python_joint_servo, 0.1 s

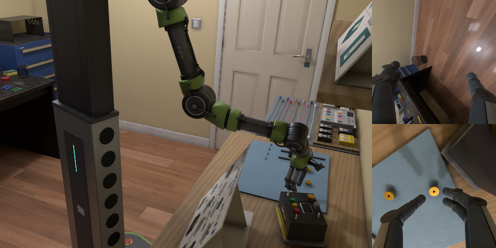R joints 66 13 71 38 -67 108, 333 -643 907, 0 0 -100, -100 8 0, 33, tips 0 -25 145, 12 25 146, -12 24 147. L joints 81 -1 88 0 -83 -46, 217 647 917, 54 41 -74, -62 -40 -67, 126, tips 0 75 145, 12 -74 147, -12 -74 147. Torso joints 822. Base. Camera -751 -1027 1620, 69 59 -41, 66 -75 3
right.servo_j([1.160, 0.219, 1.241, 0.661, -1.177, 1.885])
right.gripper.move(0.033)
right.move_thumb(0.000, -0.025, 0.145)
right.move_index(0.012, 0.025, 0.146)
right.move_middle(-0.012, 0.024, 0.147)
left.servo_j([1.407, -0.023, 1.532, 0.001, -1.451, -0.803])
left.gripper.move(0.126)
left.move_thumb(0.000, 0.075, 0.145)
left.move_index(0.012, -0.074, 0.147)
left.move_middle(-0.012, -0.074, 0.147)
torso.move(0.822)
base.move(0.000, 0.000, 0.000)

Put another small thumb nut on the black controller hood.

right.servo_j([1.160, 0.219, 1.229, 0.667, -1.165, 1.874])
right.move_middle(-0.012, 0.025, 0.147)
left.servo_j([1.407, -0.023, 1.531, 0.001, -1.451, -0.803])
